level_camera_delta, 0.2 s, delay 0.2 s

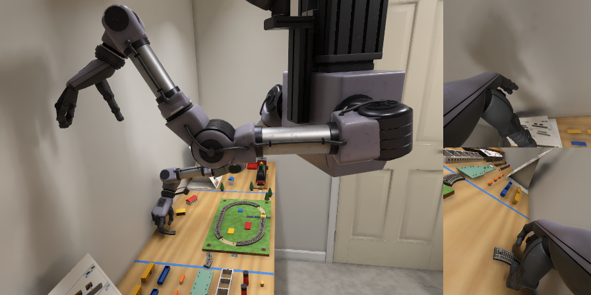R -287 720 1096, 0 100 -1, -39 -1 -92, 20, tips 16 22 108, 23 71 110, 5 43 74, -11 40 66, -27 37 59. L -311 121 653, 0 100 0, 97 0 24, 96, tips 15 12 123, 26 -105 124, 5 -106 125, -16 -106 122, -40 -102 103. Base. Camera 1606, -2 30 95, 100 5 0

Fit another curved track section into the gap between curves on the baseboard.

R499528500499501500500t500500500i500500500m500500500r500500500l500500500 L500500500
